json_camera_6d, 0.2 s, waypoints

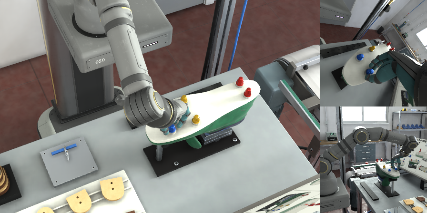R 27 46 1238, -5 59 81, 72 -54 43, 22, tips 12 22 105, 20 56 105, 6 57 106. Base. Camera 1223, 5 -58 -81
{"arm": {"position": [0.027, 0.046, 1.238], "rotation": [-0.687, -0.608, 0.398, 0.725, -0.536, 0.433], "gripper": 0.022, "thumb": [0.012, 0.022, 0.105], "index": [0.020, 0.056, 0.105], "middle": [0.006, 0.057, 0.106]}, "base": [0.000, 0.000, 0.000]}

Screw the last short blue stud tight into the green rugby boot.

{"arm": {"position": [0.027, 0.047, 1.238], "rotation": [-0.686, -0.609, 0.398, 0.726, -0.536, 0.432], "gripper": 0.012, "thumb": [0.012, 0.030, 0.104], "index": [0.020, 0.051, 0.105], "middle": [0.006, 0.051, 0.105]}, "base": [0.000, 0.000, 0.000]}
